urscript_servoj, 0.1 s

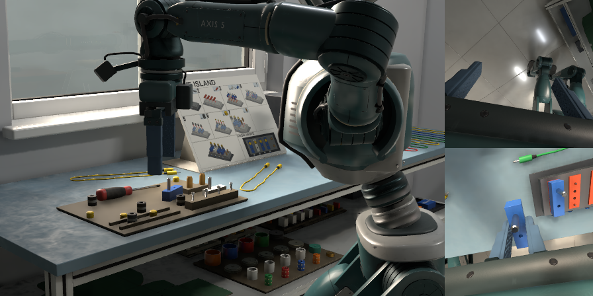R joints 84 128 -83 63 -88 94 -24, -7 -764 142, 0 0 -100, -63 -77 0, 21. L joints -5 115 21 114 119 -93 30, 348 371 258, 0 0 -100, 0 -100 0, 110. Torso joints 301. Base. Camera 184 1316 475, 7 -98 -21, -100 -8 1
servoj([1.4655, 2.2284, -1.4407, 1.1077, -1.5317, 1.6368, -0.4275]) # right
rq_move(206) # right
servoj([-0.0840, 2.0154, 0.3591, 1.9875, 2.0815, -1.6147, 0.5297]) # left
rq_move(0) # left
set_torso([0.301])
set_base([0.000, 0.000, 0.0000])

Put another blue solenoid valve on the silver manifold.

servoj([1.4653, 2.2280, -1.4399, 1.1064, -1.5312, 1.6378, -0.4282]) # right
rq_move(255) # right
set_base([-0.020, -0.024, 0.0000])
